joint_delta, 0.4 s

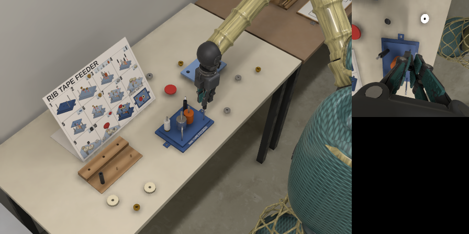R joints 135 35 49 124 -64 -63 3, 581 -97 158, 0 0 -100, -92 40 0, 10. Torso joints 571. Base. Camera 154 985 1486, 28 -56 -78, -89 -46 0

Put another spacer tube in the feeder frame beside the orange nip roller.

R457485475510441545534490
